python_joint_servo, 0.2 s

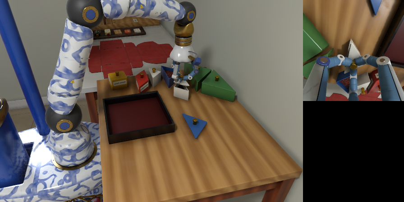R joints -6 16 9 90 -3 74 -148, 494 105 935, 0 0 -100, -96 28 0, 7, tips 0 -12 131, 11 6 132, -9 5 132. Torso joints 364. Base. Camera 208 -649 1384, 18 81 -56, 97 -23 -2
arm.servo_j([-0.105, 0.273, 0.162, 1.575, -0.045, 1.296, -2.586])
arm.gripper.move(0.007)
arm.move_thumb(0.000, -0.012, 0.131)
arm.move_index(0.011, 0.006, 0.132)
arm.move_middle(-0.009, 0.005, 0.132)
torso.move(0.364)
base.move(0.000, 0.000, 0.000)

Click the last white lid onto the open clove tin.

arm.servo_j([-0.123, 0.284, 0.172, 1.576, -0.048, 1.282, -2.555])
arm.gripper.move(0.006)
arm.move_thumb(0.000, 0.004, 0.118)
arm.move_index(-0.012, -0.007, 0.109)
arm.move_middle(0.014, -0.007, 0.110)
